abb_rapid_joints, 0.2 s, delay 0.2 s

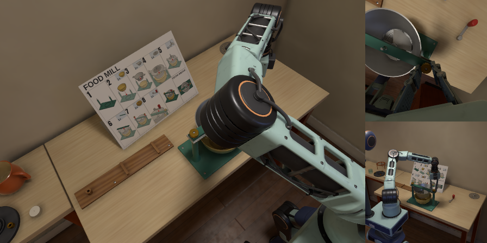R joints -35 58 -85 104 59 78 78, 475 -149 203, -1 0 -100, 62 -79 0, 29. Torso joints 374. Base. Camera 164 343 850, 48 -31 -82, -64 -76 -8
MoveAbsJ [-35.5,58.0,-84.9,104.3,59.2,78.3,77.8], vmax, fine, tool0;
g_MoveTo 29.1;
Set_torso [374.3];
Set_base [0.0,0.0,0.0];

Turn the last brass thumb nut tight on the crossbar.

MoveAbsJ [-36.0,64.2,-90.0,104.8,64.5,83.7,119.3], vmax, fine, tool0;
g_MoveTo 0.2;
Set_base [0.1,-0.2,0.0];
